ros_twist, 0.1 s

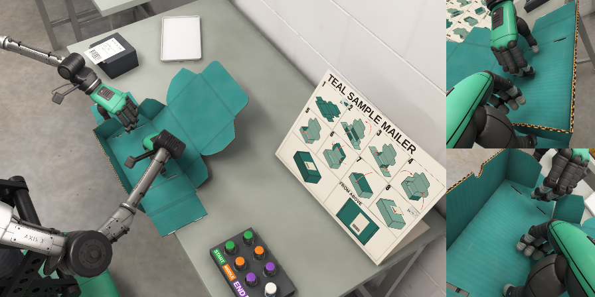R 480 -54 837, 2 1 -100, 2 100 1, 52, tips 15 13 124, 21 80 125, 4 80 125, -12 81 122, -27 83 109. L 438 97 870, 9 -13 -99, -54 83 -16, 44, tips 14 -17 124, 21 -75 125, 4 -75 126, -13 -75 121, -27 -78 109. Base. Camera 244 -849 1947, 30 53 -79, 86 -51 -1

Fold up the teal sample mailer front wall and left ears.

right_twist: {linear: {x: 0.000, y: 0.000, z: 0.000}, angular: {x: 0.00, y: 0.00, z: 0.00}}
right_gripper: {position: 0.038}
right_thumb: {thumb_x: 0.000, thumb_y: 0.000, thumb_z: 0.000}
right_index: {index_x: 0.000, index_y: 0.000, index_z: 0.000}
right_middle: {middle_x: 0.000, middle_y: 0.000, middle_z: 0.000}
right_ring: {ring_x: 0.000, ring_y: 0.000, ring_z: 0.000}
right_little: {little_x: 0.000, little_y: 0.000, little_z: 0.000}
left_twist: {linear: {x: -0.029, y: -0.116, z: -0.015}, angular: {x: 0.01, y: 0.02, z: -0.12}}
left_gripper: {position: 0.040}
left_thumb: {thumb_x: 0.000, thumb_y: -0.019, thumb_z: 0.003}
left_index: {index_x: 0.000, index_y: 0.000, index_z: 0.000}
left_middle: {middle_x: 0.000, middle_y: 0.000, middle_z: 0.000}
left_ring: {ring_x: 0.000, ring_y: 0.000, ring_z: 0.000}
left_little: {little_x: 0.000, little_y: 0.000, little_z: 0.000}
cmd_vel: {linear: {x: 0.000, y: 0.000}, angular: {z: 0.00}}
